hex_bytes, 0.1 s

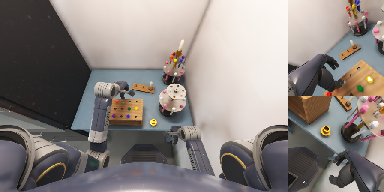R 190 723 113, -1 91 -42, 0 42 91, 41, tips 15 19 124, 24 75 126, 7 74 125, -10 40 66, -22 39 60. L -121 565 355, 2 100 1, -17 2 -99, 40, tips 15 -19 124, 24 -74 126, 6 -74 126, -10 -40 66, -22 -39 59. Base. Head 0 59. Camera 786, 0 86 52, 100 0 0

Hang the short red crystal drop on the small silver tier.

8008008008008008009398008008008008008008008008008008008008008008006CA83987B800800800962800800800800800800800800800800800800800800800800800800800800
